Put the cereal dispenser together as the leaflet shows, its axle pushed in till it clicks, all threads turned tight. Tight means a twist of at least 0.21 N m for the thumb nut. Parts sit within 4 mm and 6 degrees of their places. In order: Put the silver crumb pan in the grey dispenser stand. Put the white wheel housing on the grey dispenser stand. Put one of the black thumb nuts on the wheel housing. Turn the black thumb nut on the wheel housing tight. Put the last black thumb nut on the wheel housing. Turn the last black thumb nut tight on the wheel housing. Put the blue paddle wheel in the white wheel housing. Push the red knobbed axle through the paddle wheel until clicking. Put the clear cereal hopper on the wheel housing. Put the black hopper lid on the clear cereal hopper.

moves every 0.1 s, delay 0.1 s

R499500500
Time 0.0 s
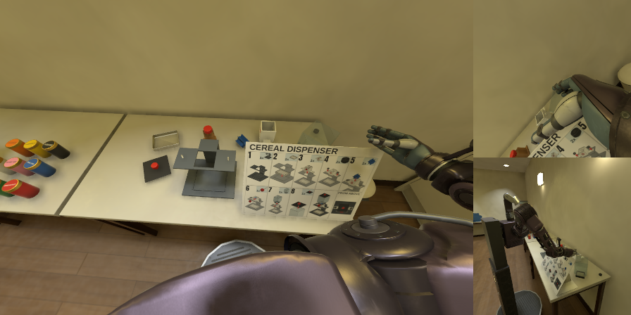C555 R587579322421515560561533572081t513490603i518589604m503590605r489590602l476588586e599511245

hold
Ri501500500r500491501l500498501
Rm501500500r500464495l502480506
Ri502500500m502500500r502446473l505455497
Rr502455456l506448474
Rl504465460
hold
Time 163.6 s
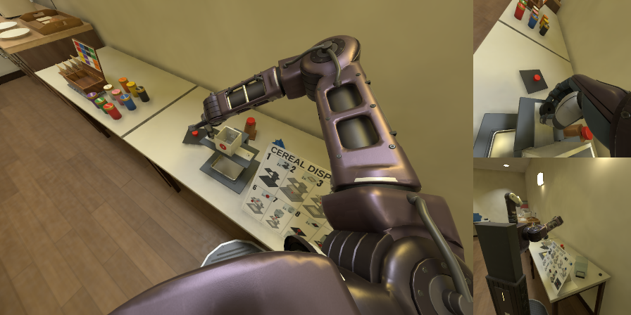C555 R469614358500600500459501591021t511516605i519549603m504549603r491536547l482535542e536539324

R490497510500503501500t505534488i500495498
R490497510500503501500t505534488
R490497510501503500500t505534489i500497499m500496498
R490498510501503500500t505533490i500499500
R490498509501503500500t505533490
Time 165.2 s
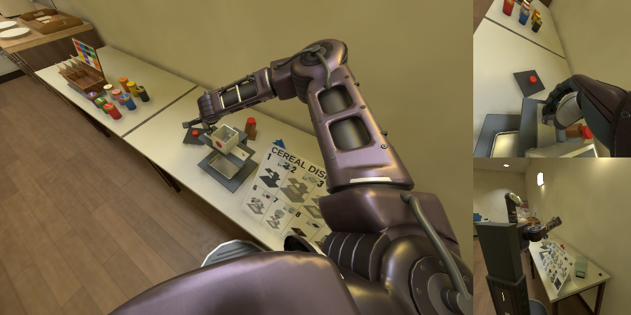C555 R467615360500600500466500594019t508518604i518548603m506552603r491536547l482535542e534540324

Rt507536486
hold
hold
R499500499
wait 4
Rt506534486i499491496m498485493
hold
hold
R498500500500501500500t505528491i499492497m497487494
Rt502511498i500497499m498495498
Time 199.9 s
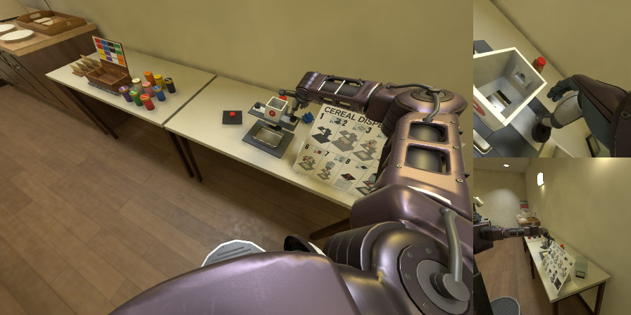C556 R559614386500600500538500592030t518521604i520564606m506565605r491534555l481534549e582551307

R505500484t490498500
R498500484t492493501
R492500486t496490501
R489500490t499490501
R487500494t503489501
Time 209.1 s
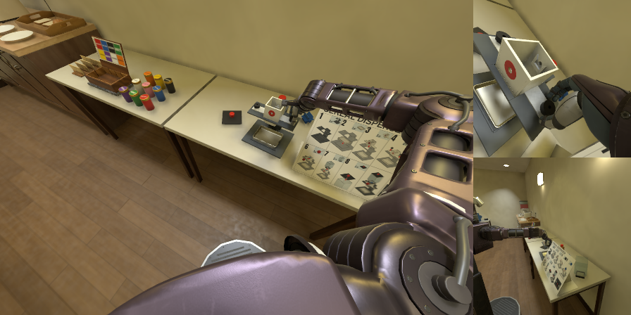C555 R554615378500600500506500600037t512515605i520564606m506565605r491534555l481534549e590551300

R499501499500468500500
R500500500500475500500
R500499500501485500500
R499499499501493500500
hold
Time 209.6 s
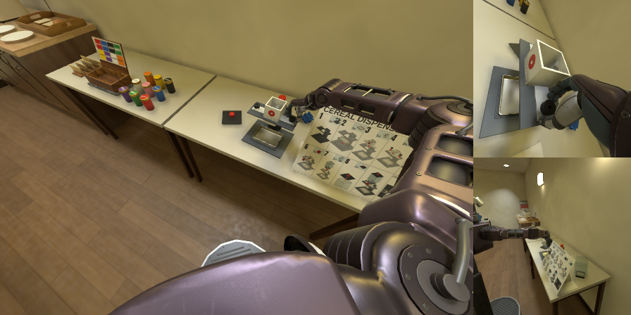C555 R554615378500600500464500593037t512515605i520564606m506565605r491534555l481534549e591552299

hold
R499500499
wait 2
Rt500512500i500488500m500488500l501499501
Rt501506499i499496499m499497499
R499499498t501519496i499490498m499491498r500500498l501499499
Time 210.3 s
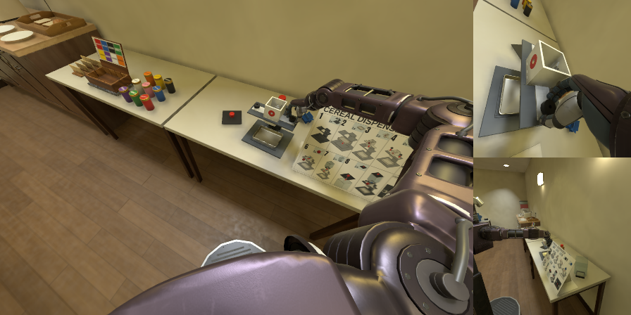C555 R554615378500600500463500593025t512520605i520557606m506558605r491534555l482533550e591552299

R499499498500499500500t500501500i500495500m500494500r500500501l500500501
Rt501514497i499492499m500493499r500500499l500500499
Rt502525491i498486496m500488496r500500498l500501498
R499500499499504499500t503531487i498485494m499488494
R499500499499511499500t503529488i498487495
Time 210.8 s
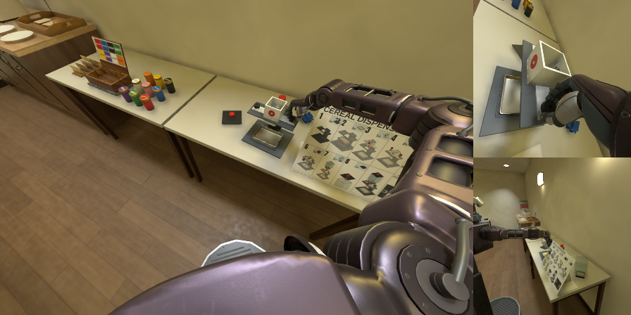C555 R554615378500600500464500593020t513522605i520555605m505555605r491534553l482534548e591552299

R499500499500516500500t503529488i498485495m499487495r500500498l501501498
R499499499500518500500t503527490i498486496m500488496r500500498e499496502
R500499500500519500500t504526490r500500498
R499500500500519500500t505525491i497487496m500488495r500500498l500500498
R499500499500519500500t505523492i497489496m499489495r500500498
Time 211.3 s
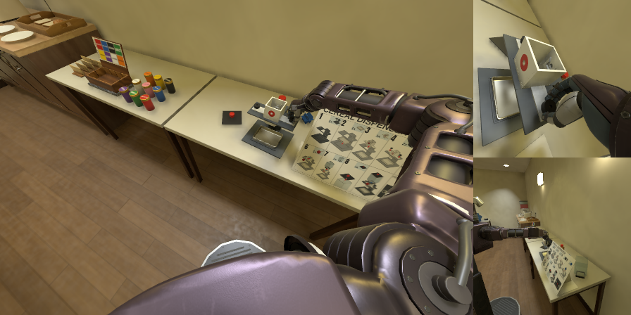C555 R554616378500600499494501600020t510523604i521554605m505556605r492534551l482535545e590551300

R500499500500519500500t506520493i497490496m499490496r500501498l500500498
R500499500500518500500t506519494i498490497m500491497r500501498
R500499499500518500500t506520494
R500499499500518499500t506524491i498489496m500490496r500501498l500501499
R500500499500519499500t506527490i498486496m499488495e492498509
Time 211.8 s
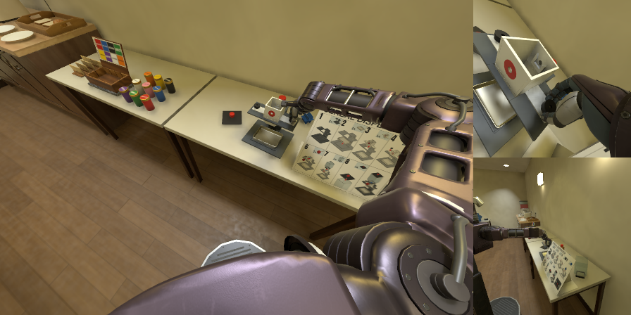C555 R554616378500600500527500596020t511522604i520554605m505556605r492535548l482535543e587552303

R500499499500519500500t507528489i498486495
R500499499500519500500t508530488i497485495m500487494
R500499499500518500500t509529488m500487494r500501500
R500499499500518500500t509528489
R500499499500515500500t509527490i497486495m499488495
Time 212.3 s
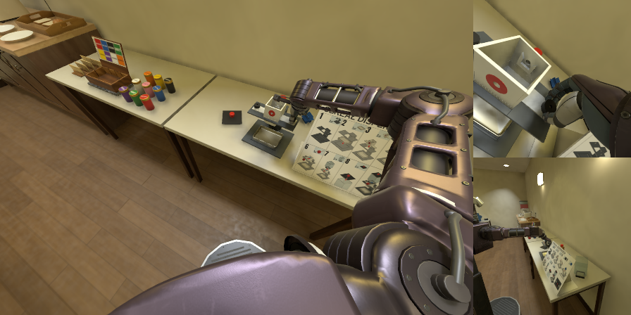C555 R555615378500600500556500583019t510522604i520553605m505555605r492536547l482535543e582551307

hold
Rt510525491i497488496m500489496
Rt511525491
Rt511524492m500490496
R500499498500502500500t511523492i498489496
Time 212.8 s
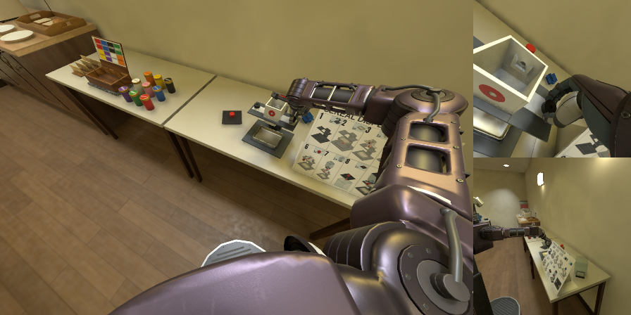C555 R555615378500600500561500579020t510522604i520553605m506555605r492536547l482535543e581551308

R500499499500507500500t511523492e495497505
R499500499500513500500m499490496
R499499499500516499500t511523492
R500499499500517500500
R500499498500511500500t512524492i497488496
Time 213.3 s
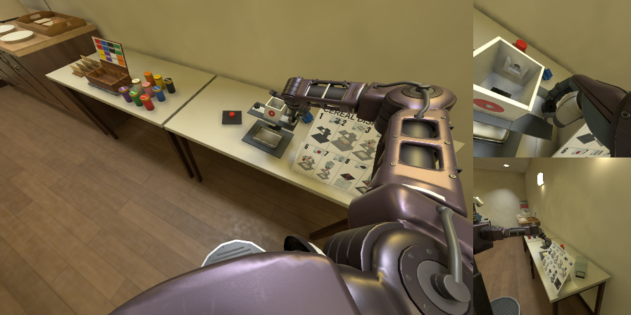C555 R554616378500600500576500565020t510522604i521553605m505556605r492536547l482535543e577551311

R500499498
Re494489503
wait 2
R500500498500501500500t507512497i498494498m500494498
R500500498500502500500t499500500i500499500m500499500
R500499498499501500500t500498500i500502500m500502500e499497502
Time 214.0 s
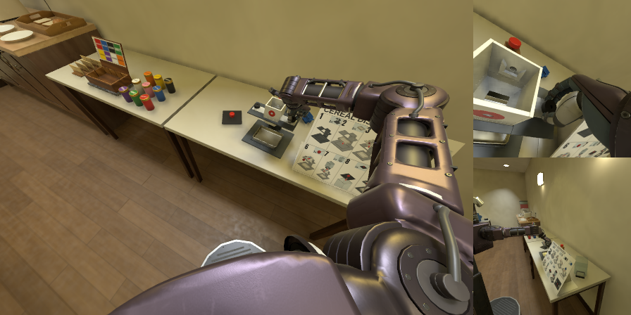C555 R555616378500600500579500562020t510522605i521553605m505556605r492536547l482535543e576552311

R500499498499499500500t501496500i500504500m500504500e499497500
Rt502491500i500511500m500510500r500500501l500500501e500499501
Rt503492500i500511500m500508500r500498505l500498504
R499499499501492500500t502496500i499508500m500504500r500499503l500499503
R498499499501482500500t501500500i499502500r500498505l501498505
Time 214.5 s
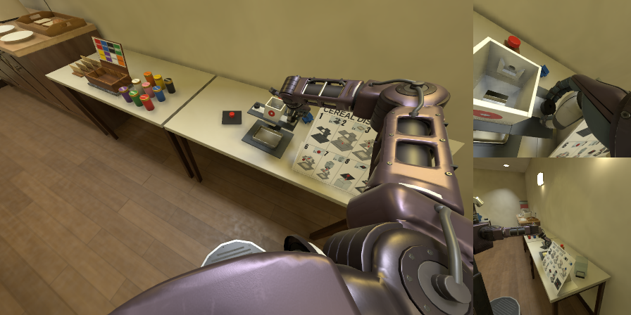C555 R555616378500600499578501562039t512513605i521564606m505565605r492535550l482534545e577551311

R499499499500470500500i499499500r500499504l500500503
R499499499500461500500r500499504l500500501
R499499499500456500500t500501500r500500502l500500501
R499499498500454500500r500500501l501499502
R499499499500454500500r500500501
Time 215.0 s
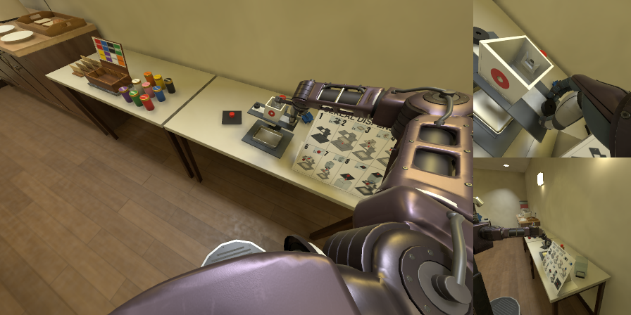C555 R554616378500600499528501596038t512514605i520564606m505564605r492534555l482534548e587551302

R500499499500457501500l500500501
R500499500501466501500
R499499500501475500500
R499499499501487500500
hold
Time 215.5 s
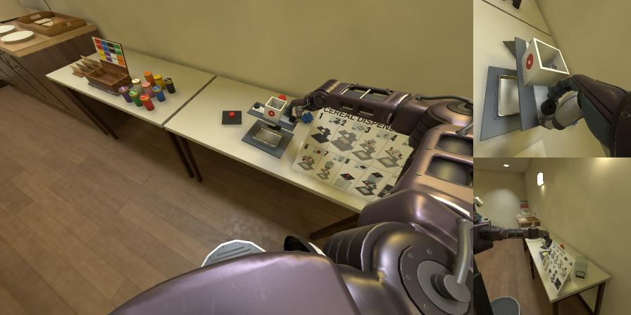C555 R554616378500600500468500595038t512514605i520564606m505564605r492534555l482533550e590552299

R499499499500499500500
R499500499
R499500499
hold
hold
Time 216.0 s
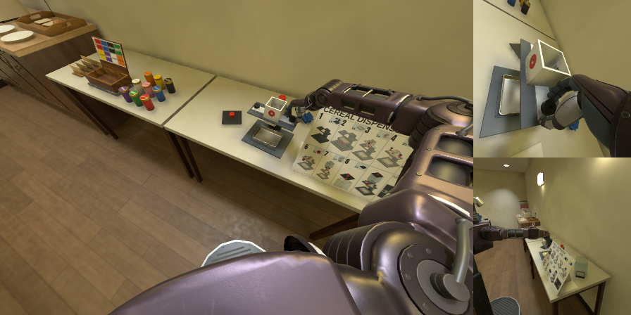C555 R554616378500600500466500594038t512514605i520564606m505564605r492534555l482533550e591552299

Rt500506500i500493500m500494500
R499499499500501500500i500494500m500495500
Rt501512498i499494499m500495499r500500499e500494502
R499499498500500500500t500504500i500495500m500496500r499500500
R499498499500499500500t500499500i500495500m500495500r499500500
Rr500500501
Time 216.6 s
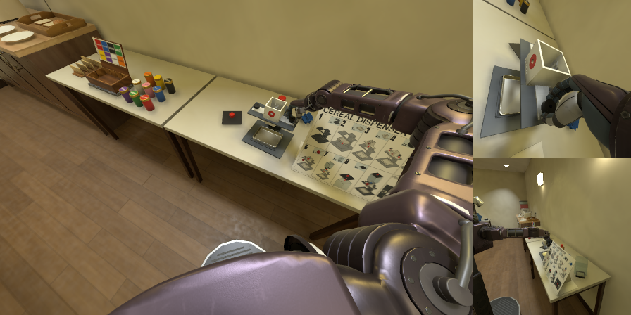C555 R554616378500600500466500594024t512520605i520557606m505558605r491534555l482533550e590551299

R499499499500501500500t501509498i499496499m500497499r501500500
Rt502524492i498490496m499491495r500500498l501500498
Rt504536484i498484493m499485492
R499499499500506499500t504535483i498482493m499484492r500500497
R499499499500513499500t505535484i497482493m500483493l500500498
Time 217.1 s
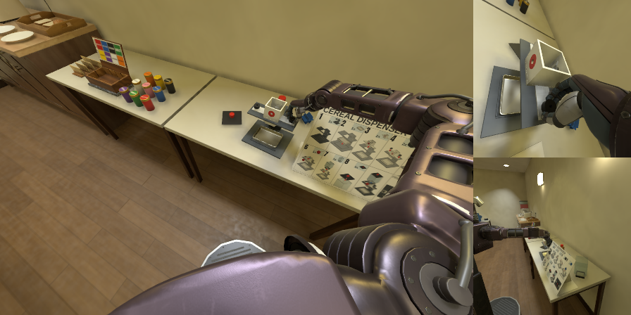C555 R554616378500600499470501595019t512523604i521554605m504555604r491534553l482533548e590551299

R499499500500516500500t505534484r500500498
R500499500500517500500r500500498l500500498
R500499500501517500500m499483492r500500498l501501498
R501499500501518500500t509533485r500500498
R501499500500518500500t511532486i498485495m499484493r500500498l500501498
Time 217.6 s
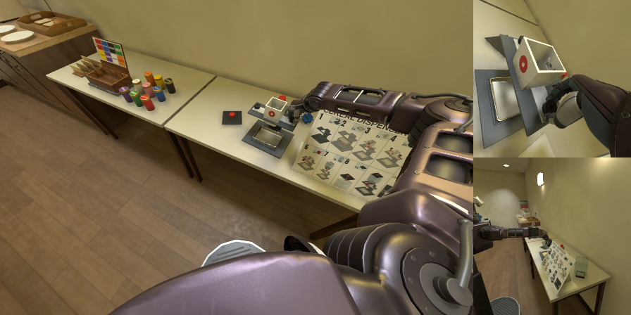C555 R554616378500600500498500600019t506523604i519553605m505556605r492534550l482534545e590551300

R502499500500518499500t513531487i498486495r500500498
R502499499500518499500t514530487i498488495m499485493r500501498l500500498
R502499499500517500500t515528489i498489496l500501499
R502499499500514500500t516527490m499486494
R502499499500510499500t516526490i498490496r500501499
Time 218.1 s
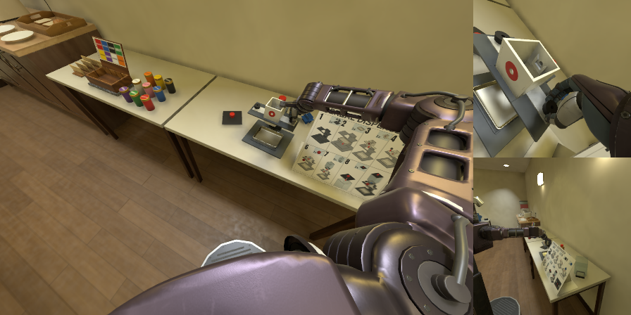C555 R554616378499600500526500597019t505523603i520552605m505556605r492534548l482535543e587551302

R502499499500508499500t517526490m500487494
R502499498499507500500t517526490
R500499499499506500500t516526490i497488496m499488495r499501499
R499499499500506500500t515528488i497485495m499488495
Rt515531486i497483494m499488495e496494504
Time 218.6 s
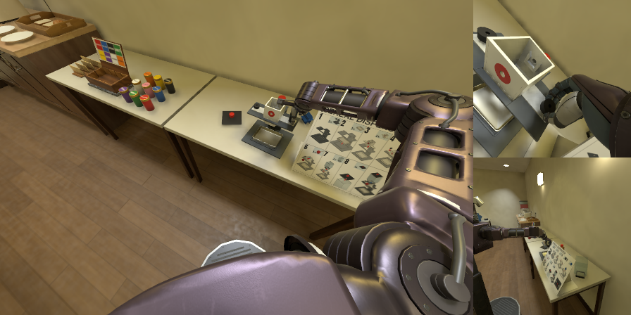C555 R555616378500600500536500593019t508523604i521555605m505554604r491536547l482535543e586552304

hold
Rt516530486
R498499500
hold
R498499500500504500500t516529488m501490496
R498499500500508500500
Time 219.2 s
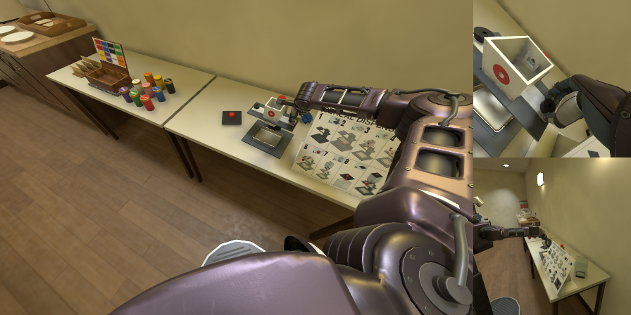C555 R555616378500600500538500592018t508524604i522555605m504554604r491536547l482535543e585551304

R498499500500512500500t517528488
R497499500500513500500
R498499500499510499500t513527489i495485495
R499499500500506500500t511526489
Rt503523491
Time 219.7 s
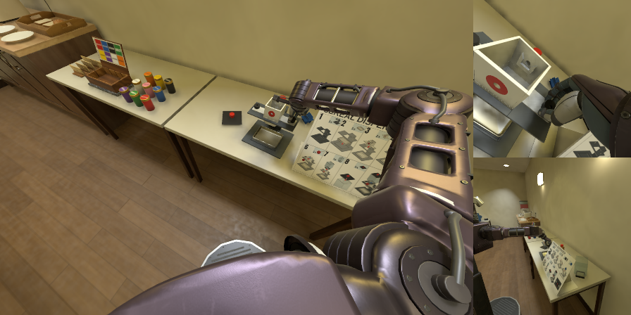C556 R554616378500600500553500585009t526532601i519552605m505554604r491536547l482535543e583551306

R500499498500500500500t490515494i499491497m500490496
Rt490502500m500493497
hold
R499498495t491504500i499490497m500490497
hold
Rm500489496
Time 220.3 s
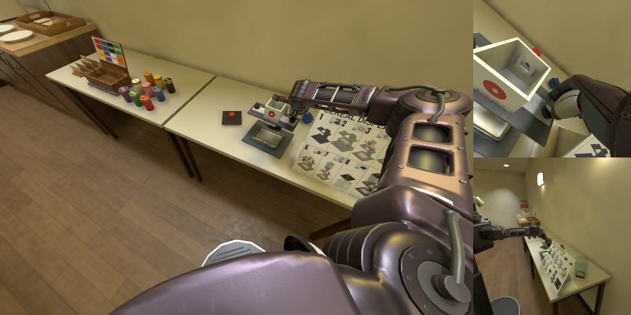C556 R554616378500600500553500585000t525545597i519549605m505551605r491536547l482535543e582551306

Rt491505498i498489496m499488495
R499498497t489497502i499493498m499492497l500500499
R499497499t489493503i500495498m500494498
R500494500t489491504i500497499m501496499
R500491500t489490504i500498499m501498499r500500501l500499501
R500488499t489490504i500499500l501499502
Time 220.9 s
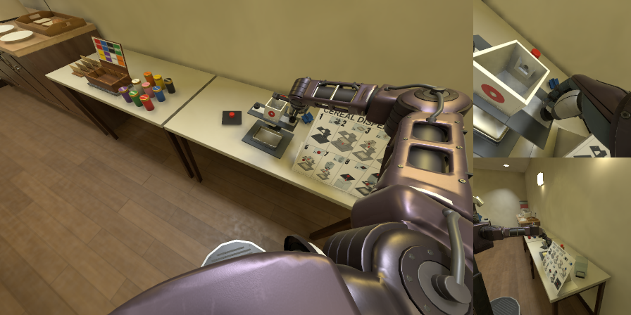C556 R554614380500600500553500585000t522541600i519547604m506550605r491536547l481535542e582550307

R500487498t491491504m500499500r500499503
R500491499t495490503i501504501m500503501r500499505l501499504
R499496500
hold
Ri500502500r500500502l500500501
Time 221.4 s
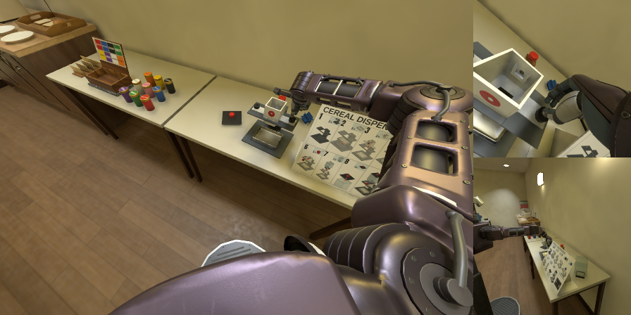C555 R555611380500600500553500585011t513528604i520551605m506552605r491535552l482534547e582549307

Rl500500501
R499499498500497500500t500491500i500509500m500509500r500500502l500500501
R499499498500490500500t500487500i500512500m500512500l500500501
R500499498500483500500i500511500l500500501
R500500497500477500500r500500501l500500501
R500500496500472500500t500498500
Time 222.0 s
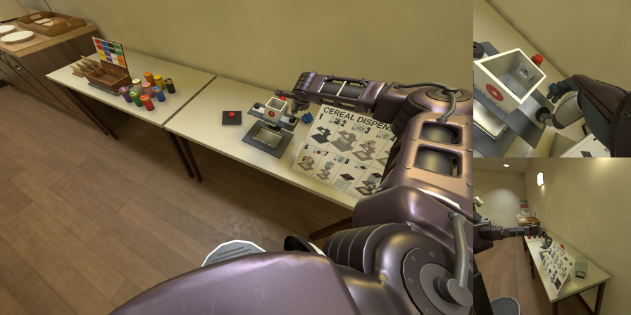C555 R555611380500600500538500592035t513516604i520563605m506563605r491535554l482534549e586550304

R499499496501470500500r500499501
R499499496501470500500
R499500496500471500500
R500500497500472500500
R500500497500476500500
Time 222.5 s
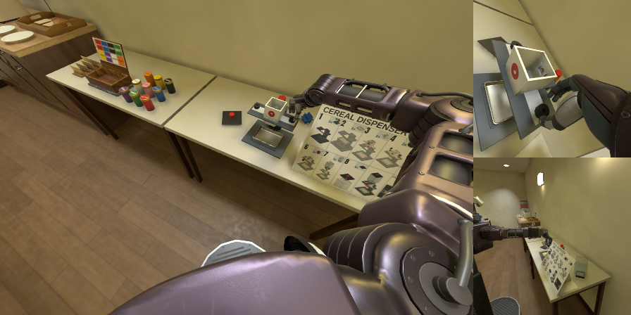C555 R554611378500600500487500599037t513515604i520564605m506564605r491534555l482534549e591551298

R499501498500482500500e502499499
R499503498500490500500
R499505499
R499508499
R499508499
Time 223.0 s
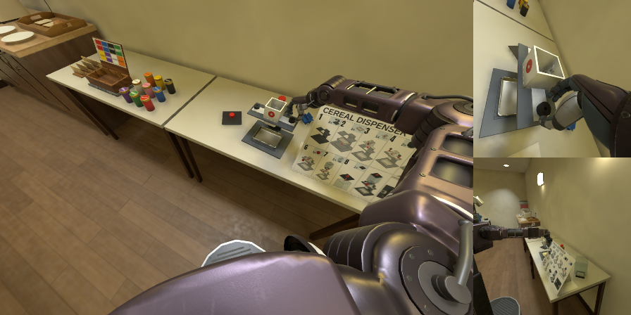C555 R554613378500600500466500594037t513515604i520564605m506564605r491534555l482534549e591552298

R499508499
R499506499
R499502499
hold
hold
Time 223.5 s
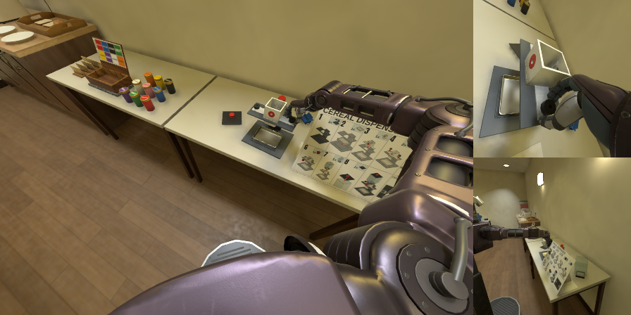C555 R554616378500600500466500594037t513515604i520564605m506564605r491534555l482534549e591553299

Rt500510500i500490500m500491500l501499501
R499499499500501500500t500507499i500497499m500497499
Rt500502500i500498500m500498500
R499499499500500500500t500499500i500495500m500495500
Rt500498500i500496500m500496500
Ri500495500m500495500
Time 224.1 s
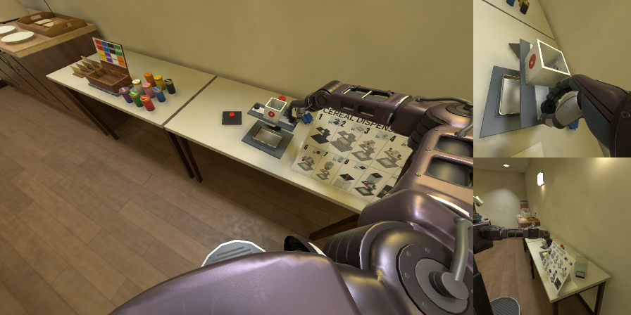C555 R554616378500600500466500594025t513519604i520556605m506557605r491534555l482533550e591552299

R499499499500501500500t500506499i499497499m500498499
Rt502521494i498491497m499491496r500500498l500500498
R500499498500502500500t503533487i498484494m499485493
R500499498500508500500t504535484i498482493m499483492r500500497l501500498
R499499499500514500500i498481493m499483492l501500498
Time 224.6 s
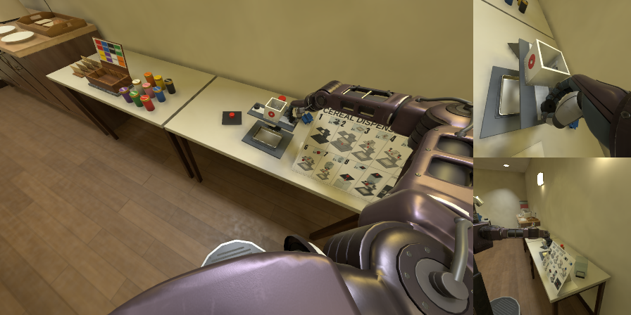C555 R555616378500600500471500596020t513523604i521555605m505555604r491534554l482533548e591552299

R499499499500517500500m499483492r500500498
R499499499501517500500r500500498l500500498
R500499500501517499500r500500498l500500498
R500499500500517499500t507531486i495484494m501484493r500500498e496498505
R500499500500518500500t509529488i495485495m501485494r500500498l500501498
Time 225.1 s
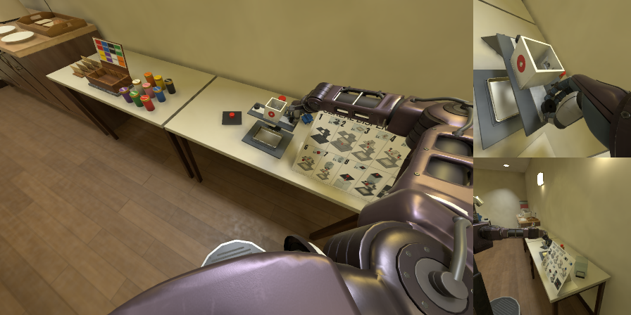C555 R554616378500600500501500600018t508523603i523552605m503554604r492533551l482533545e590552300

R500499499500518500500t510527489i495487495m501486494r500500498
R501499499500518500500t511525490i495488495m501487494r500501498
R501499499500517500500t513523492i496489496m500488495l500501499
R501499498500518500500t514521493i496490496r500501499
R501499498500516500500t516521493r500501499l500501499
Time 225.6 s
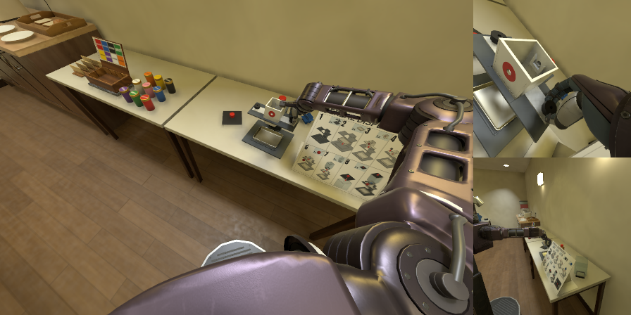C555 R555616378500600501531499595018t505523603i521553605m505554605r492534548l482534543e587552302

Rt516520494m499490496
Rt516521493i497487495r500501499
R498499499499501499500t516523492i497486495m500491496
Rt517524491m500490496r500501499
R499499498500501500500t517526490i498485494
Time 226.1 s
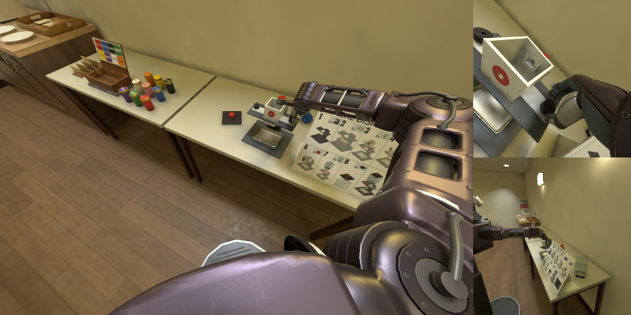C555 R555616378500600500538500593018t506523603i520554605m505553604r492535547l482535543e585552304

Ri498484494m500489495
Rt518526490
R498499499t518525490i496484494
R497499499500503500500m499490496
R497499499500506500500t517524491
R498499499500508500500e495497505
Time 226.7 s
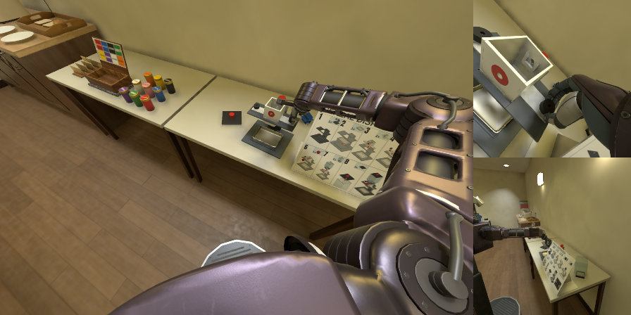C555 R555616378500600501540499592018t507523603i520555605m506553604r492536547l482535543e585552304

R497499499500508500500
R497499500500497500500t516523491i498484494m499493497
Rm500495498
hold
Rm500497499
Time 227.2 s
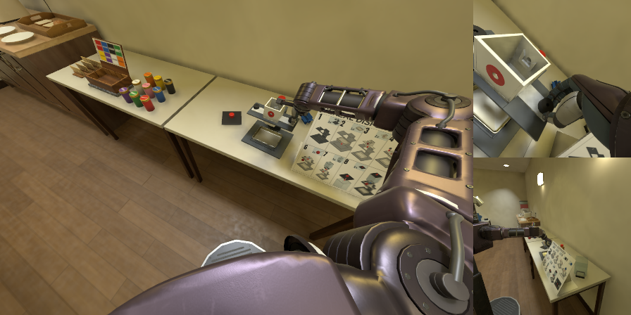C555 R555616378500600500541499591016t510524604i519555605m505549603r492536547l482535543e585552304

hold
hold
R498500500500500500500
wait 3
R496499501500501500500t509514496i499490497m500499500
R495499501t502502500i500498500m500499500
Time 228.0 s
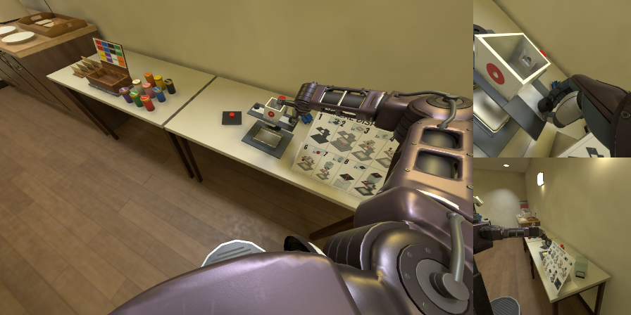C555 R556616378501600500541500591016t511524604i519556605m505549603r492536547l482535543e585552304

Rt500498500i500502500m500502500
R495499501501499500500t501496500i500504500m500504500
Rt502493500i499508500m500510500r500499501l500500501
R497498500500500500500t503491500i500510500m501515501r500498503
R498494500t503492501i500505500m501515501r500499505l500498504
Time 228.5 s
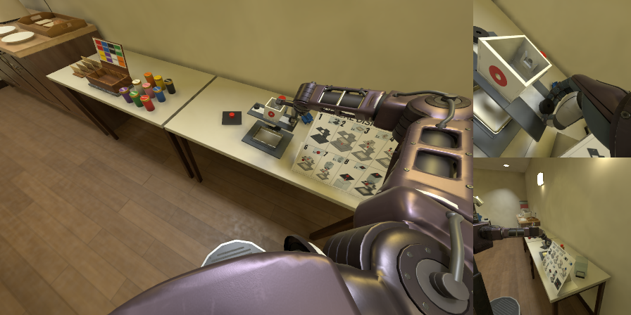C555 R555616378501600501541499591032t511517604i519563606m505558604r492535548l482535543e585552304

R500487499t502496501m501507501r500499504l500499503
R500479499t501500501i501499500l501498505
R500472498t500502500m500498500r500500502
R499465499r500500502l501499503
R499461499
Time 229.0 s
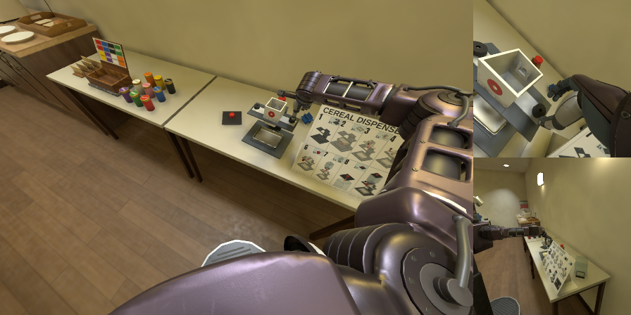C555 R555605378501600501541499591039t513514605i520565606m505565605r492534553l482533549e587548303

R499466499r500500502
R499474499
R500485499r500500502
hold
hold
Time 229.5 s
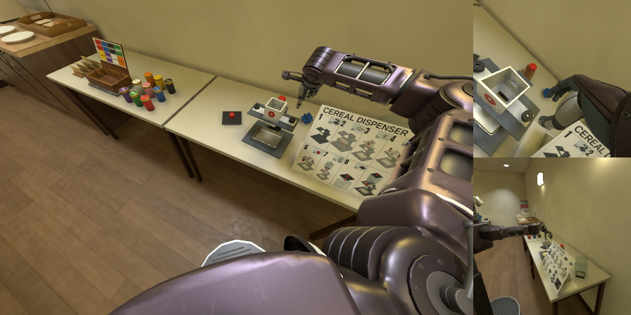C555 R555594378501600500541499591038t513514605i520565606m505565605r492534555l482532550e587545302

hold
B501498500
B503491502
B505481505
B508471509
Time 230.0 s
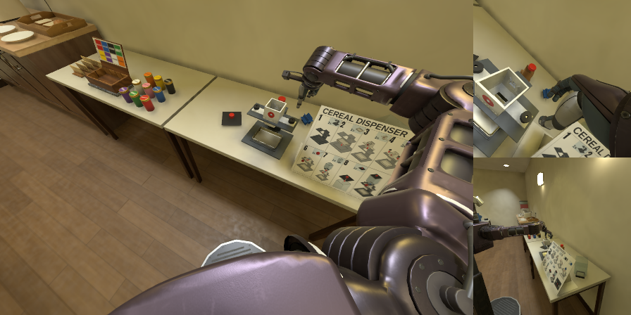C555 R556593378501600501541499591038t513514605i520565606m505565605r492534556l482532550e589545303

R502501501500500501500 B512463511
B514456512
B515451513
B517447515
B518445516
